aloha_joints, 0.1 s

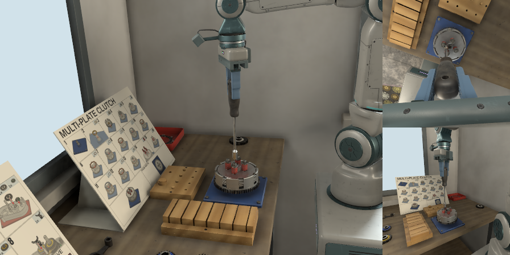R joints 36 -9 43 102 6 85 -20, 399 80 1123, -1 0 -100, 44 -90 0, 31. Torso joints 413. Base. Camera 230 1056 1402, 27 -90 -35, -96 -26 -6
[0.631, -0.149, 0.757, 1.780, 0.102, 1.481, -0.348, 0.29, 0.413, 0.000, 0.000, 0.000]

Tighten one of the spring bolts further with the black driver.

[0.543, -0.134, 0.704, 1.776, 0.081, 1.475, -0.825, 0.19, 0.413, 0.000, 0.000, 0.000]
